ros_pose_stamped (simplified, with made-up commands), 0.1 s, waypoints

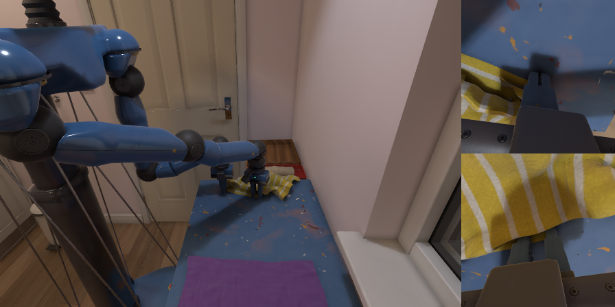R 530 223 834, 1 0 -100, 93 -38 1, 20. L 381 261 834, 0 0 -100, -100 9 0, 2. Base. Camera 494 -612 1504, -7 87 -48, 100 6 -5
right_pose: {position: {x: 0.5295, y: 0.2228, z: 0.8337}, orientation: {x: 0.830, y: 0.558, z: 0.007, w: 0.001}}
right_gripper: {position: 0.0201}
left_pose: {position: {x: 0.3808, y: 0.2609, z: 0.8342}, orientation: {x: 0.675, y: -0.738, z: 0.001, w: 0.000}}
left_gripper: {position: 0.0018}
base: {forward: 0.0000, left: 0.0000, turn_left: 0.000}

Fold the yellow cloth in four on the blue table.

right_pose: {position: {x: 0.5260, y: 0.2245, z: 0.8303}, orientation: {x: 0.830, y: 0.558, z: 0.006, w: 0.000}}
right_gripper: {position: 0.0114}
left_pose: {position: {x: 0.3811, y: 0.2612, z: 0.8339}, orientation: {x: 0.672, y: -0.741, z: 0.002, w: 0.001}}
left_gripper: {position: 0.0028}
base: {forward: 0.0000, left: -0.0002, turn_left: -0.001}
